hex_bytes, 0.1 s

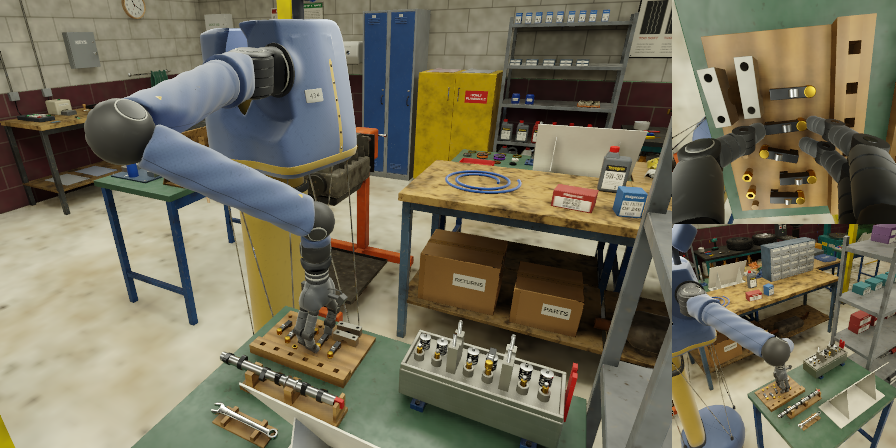R -58 740 931, 1 100 0, -59 0 -80, 47, tips 0 -35 176, 15 38 178, -15 32 177. Camera 763, -1 41 91, 100 2 0

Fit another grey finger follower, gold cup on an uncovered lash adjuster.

84E7EF75B800800800C998008008008007E37F78007F0801
